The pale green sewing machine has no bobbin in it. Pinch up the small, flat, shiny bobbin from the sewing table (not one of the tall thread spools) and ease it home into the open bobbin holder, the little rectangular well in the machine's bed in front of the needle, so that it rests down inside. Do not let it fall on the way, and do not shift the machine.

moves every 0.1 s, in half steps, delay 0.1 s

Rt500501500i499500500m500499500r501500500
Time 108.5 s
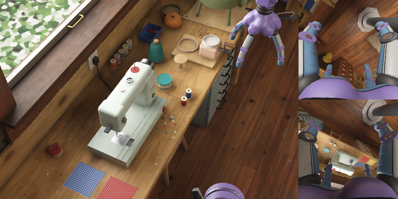C549 R592771543500600500431500428195t500390679i609500679m500609679r391500679 L530771346500600500539500592195t500610679i610500679m500390679r390500679

R490510504498496502500t500512500i488500500m500488500r512500500
R474526511496488506500
R457544517492482510500t500510499i489500499m500489499r511500499
R441560524491476516500t500506499i490500499m500490499r510500499
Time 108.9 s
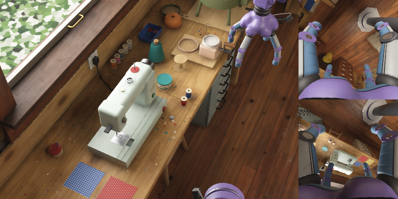C549 R587776545496600497436495423174t500403679i597500679m500597679r403500679 L530771346500600500539500592195t500610679i610500679m500390679r390500679

R433570526491472520500t500505500i489500500m500489500r511500500
R433572528493472522500t500505500i488500500m500488500r512500500
R433572526493474524500t500507500i487500500m500487500r513500500
R435572526493474526500t500508500i488500500m500488500r512500500
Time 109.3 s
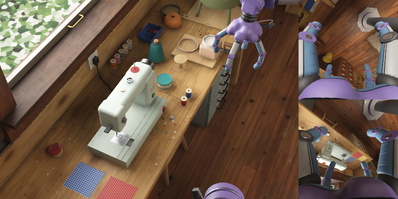C549 R572791550483598488455481413152t500410679i582500679m500582679r418500679 L530771346500600500539500592195t500610679i610500679m500390679r390500679

R437574526495476526500t500509500i488500500m500488500r512500500
R439574526495478528500t500509500i488500500m500488500r512500500
R441574526497478530500t500509500i488500500m500488500r512500500
R445574526497480532500t500510500i488500500m500488500r512500500
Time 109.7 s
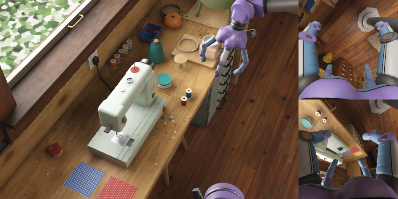C549 R561804555470593480473472408129t500421679i569500679m500569679r431500679 L530771346500600500539500592195t500610679i610500679m500390679r390500679

R449574524499482532500t500510500i488500500m500488500r512500500
R451574522501484534500t500511500i488500500m500488500r512500500
R455574522503488536500t500512500i488500500m500488500r512500500
R459572519505490536500t500512500i488500500m500488500r512500500
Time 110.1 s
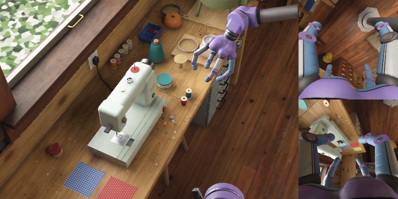C549 R550820559453584474493467406101t500434679i555500679m500555679r445500679 L530771346500600500539500592195t500610679i610500679m500390679r390500679

R465570517507492536500t500512500i488500500m500488500r512500500
R468570515509494536500t500512500i488500500m500488500r512500500
R476564515511500534500t500512500i489500500m500489500r511500500
R482554513513502530500t500512500i495500500m500495500r505500500
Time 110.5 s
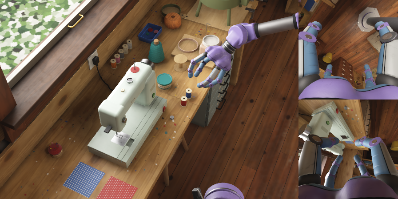C549 R542834563435571475507472404071t500450679i540500679m500540679r460500679 L530771346500600500539500592195t500610679i610500679m500390679r390500679

R488534506509502520500t500512500i496500500m500496500r504500500
R494516502t500503499i494500498m500494498r506500498
R498504500502502502500t500511495i478500491m500478491r522500491
Rt500504499i494500498m500494498r506500498
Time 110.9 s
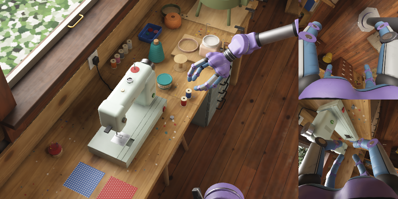C549 R540840564427565479508478403046t500463677i529500676m500529676r471500676 L530771346500600500539500592195t500610679i610500679m500390679r390500679

Rt500513496i487500494m500487494r513500494
R498500500t500498503i512500505m500512505r488500505
hold
R498500500500500504500
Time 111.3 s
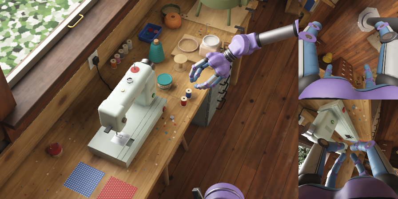C549 R540840564427565479508478403038t500469677i526500676m500526676r474500676 L530771346500600500539500592195t500610679i610500679m500390679r390500679

R496502500502500508500
R494502498504500512500
R490504498507502518500
R490506502507504522500
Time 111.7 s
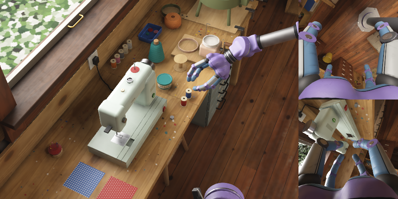C549 R539840564423560481510481402050t500465679i534500679m500534679r466500679 L530771346500600500539500592195t500610679i610500679m500390679r390500679

R492510504509506522500
R492512506513510522500
R494514508515512522500
R498520508515514520500
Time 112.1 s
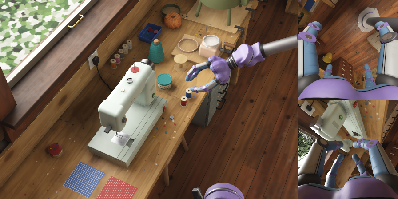C549 R536842566413549490506490401050t500465679i534500679m500534679r466500679 L530771346500600500539500592195t500610679i610500679m500390679r390500679

R504526510517516515500
R508530508516516511500
R512536506516516505500
R514540502514516502500
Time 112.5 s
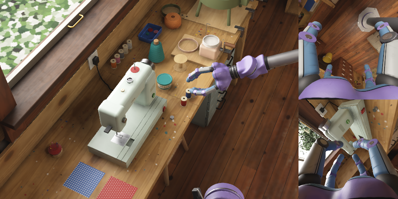C549 R538848568409540506495504400050t500465679i534500679m500534679r466500679 L530771346500600500539500592195t500610679i610500679m500390679r390500679

R516540497512514498500
R516540495510512494500
R514538492508510492500
R510534490506506492500
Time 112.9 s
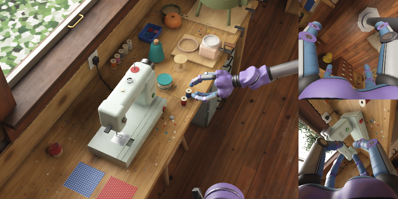C549 R542856568411542518486512402050t500465679i534500679m500534679r466500679 L530771346500600500539500592195t500610679i610500679m500390679r390500679

R508528490506504492500
R506520492
R504510496
hold
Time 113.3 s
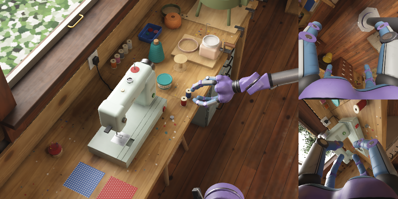C549 R543861566413544520485515402050t500465679i534500679m500534679r466500679 L530771346500600500539500592195t500610679i610500679m500390679r390500679

hold
R500508502506504498500
R498520500510508496500
R494532498512510492500
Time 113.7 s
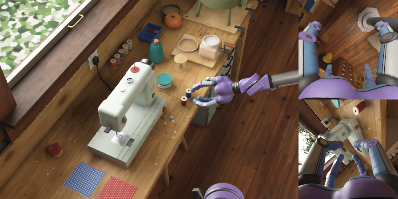C549 R543862566414545523483517403050t500465679i534500679m500534679r466500679 L530771346500600500539500592195t500610679i610500679m500390679r390500679

R490536498514510488500
R482542501513510484500
R476546501513508480500
R470550501513506476500
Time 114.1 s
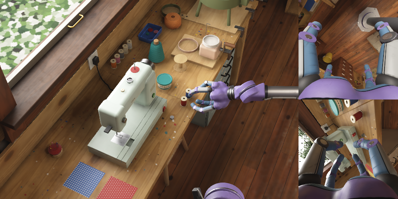C549 R540870567420550533479528406050t500465679i534500679m500534679r466500679 L530771346500600500539500592195t500610679i610500679m500390679r390500679

R464550501511502472500
R460550503509500470500
R460550503509500470500
R462548503509498468500
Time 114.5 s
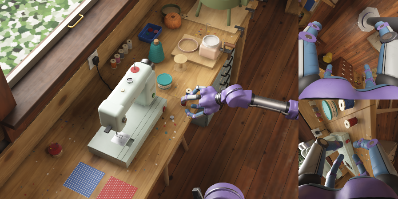C549 R533882568432563538486539409050t500465679i534500679m500534679r466500679 L530771346500600500539500592195t500610679i610500679m500390679r390500679

R462546503507498468500
R466538503505498472500
R474530501503498478500
R486518500501498484500
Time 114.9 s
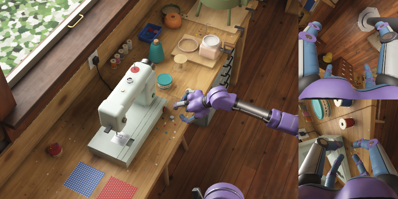C549 R526891568446574539497545411050t500465679i534500679m500534679r466500679 L530771346500600500539500592195t500610679i610500679m500390679r390500679

R494508500
hold
hold
hold
R486504500
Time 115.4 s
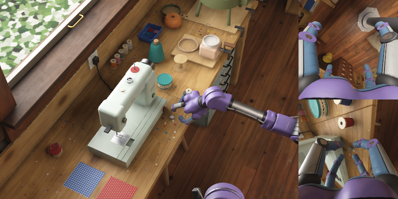C549 R525893568449577539500545411050t500465679i534500679m500534679r466500679 L530771346500600500539500592195t500610679i610500679m500390679r390500679

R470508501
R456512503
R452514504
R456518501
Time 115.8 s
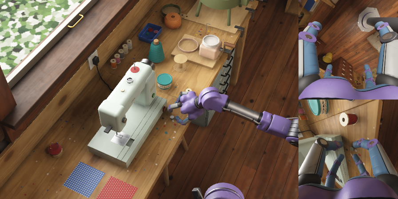C549 R518895569449577539500545411050t500465679i534500679m500534679r466500679 L530771346500600500539500592195t500610679i610500679m500390679r390500679

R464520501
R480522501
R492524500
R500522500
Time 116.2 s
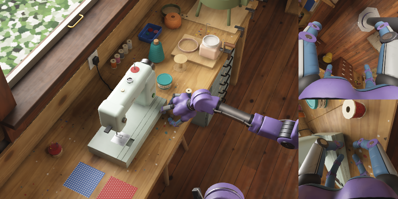C549 R512899569449577539500545411050t500465679i534500679m500534679r466500679 L530771346500600500539500592195t500610679i610500679m500390679r390500679

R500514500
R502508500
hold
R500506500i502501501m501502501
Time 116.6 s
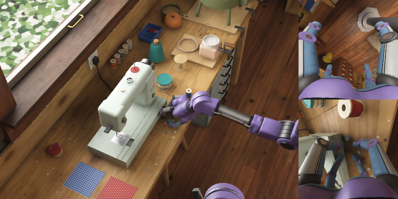C549 R512901569449577539500545411048t500465679i533499678m499533678r466500679 L530771346500600500539500592195t500610679i610500679m500390679r390500679

Ri503502501
R502504500t500494500i509502501m501509501r494500500
R506496500504498504500t500482500i524502500m501524500r482500500
R510484500506494508500t500481500i531502500m501531500r480500500
R514476498506490512500i529502500m502529500
R512472500506488514500i521502499m502521499
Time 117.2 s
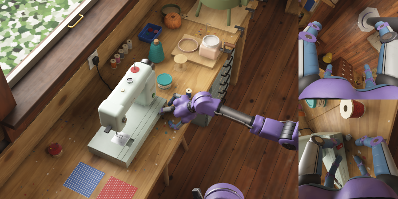C549 R513898569445574540501548412088t500447679i555500678m500555678r449500679 L530771346500600500539500592195t500610679i610500679m500390679r390500679

R504474504508488512500i511501499m500503500
R492478510508490512500i496500501m499492501
R481484519506492510500i489499501m499489501
R475492523504492508500i488499501
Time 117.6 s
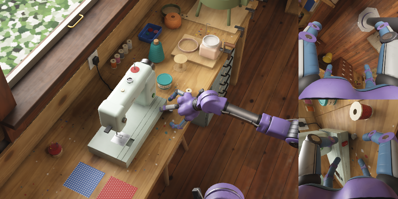C549 R513894570437567539503552415100t500445679i568501678m500564678r445500679 L530771346500600500539500592195t500610679i610500679m500390679r390500679

R473494523504494508500m500496500
R477496519502494508500
R479496517502496506500
R482496515504496504500
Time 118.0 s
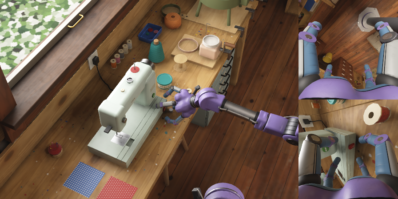C549 R507892575431562537504555417092t500445679i556500679m500556679r445500679 L530771346500600500539500592195t500610679i610500679m500390679r390500679

R486498510
R490498508502498504500
R494500504
hold
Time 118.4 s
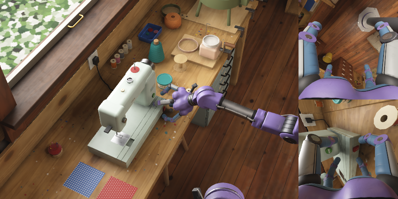C549 R504891577429560537505556418092t500445679i556500679m500556679r445500679 L530771346500600500539500592195t500610679i610500679m500390679r390500679

hold
hold
R494508502
R490516502
R490518502
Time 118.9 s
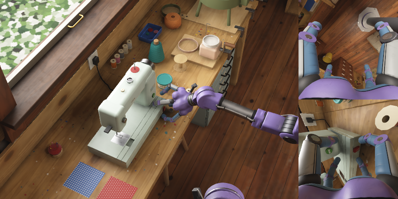C549 R503892577429560537505557418092t500445679i556500679m500556679r445500679 L530771346500600500539500592195t500610679i610500679m500390679r390500679

R492516500
R498510496
R502504492
R506500488
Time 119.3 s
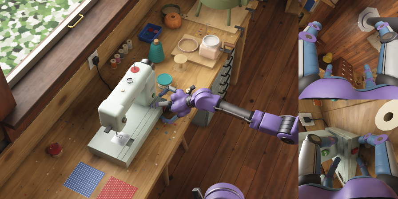C549 R502895577429560537505557418092t500445679i556500679m500556679r445500679 L530771346500600500539500592195t500610679i610500679m500390679r390500679

R507500484
R509500478
R509502476
R509500474
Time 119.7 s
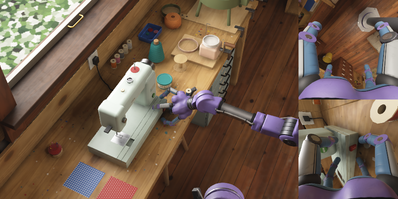C549 R504895573429560537505557418092t500445679i556500679m500556679r445500679 L530771346500600500539500592195t500610679i610500679m500390679r390500679

R509500474
R509500476
R507500478
R507502482
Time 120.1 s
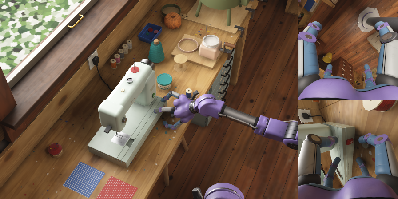C549 R505895568429560537505557418092t500445679i556500679m500556679r445500679 L530771346500600500539500592195t500610679i610500679m500390679r390500679

R506500486
hold
hold
R500500500
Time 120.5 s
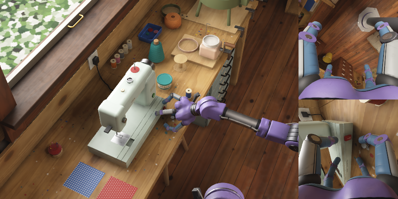C549 R506895565429560537505557418092t500445679i556500679m500556679r445500679 L530771346500600500539500592195t500610679i610500679m500390679r390500679

hold
Rt500506500i495500500m500494500r506500500
R506496502498502498500t500512500i489500500m500488500r512500500
R512490504496504494500t500512500i489500500m500488500r512500500
R516486505496506492500t500512500i489500500m500488500r512500500
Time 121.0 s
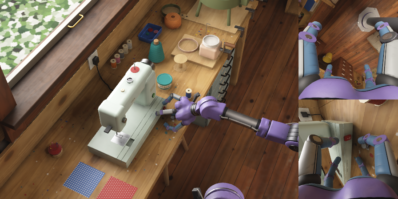C549 R507895565430560537505556417080t500451679i552500679m500551679r450500679 L530771346500600500539500592195t500610679i610500679m500390679r390500679

R518486505496508490500t500507500i489500500m500488500r511500500
R516492507494510488500t500505500i490500500m500495500r505500500
R512500510492512486500t500504500i495500500m500495500r505500500
R506506510489514484500t500501500i499500500m500498500r502500500
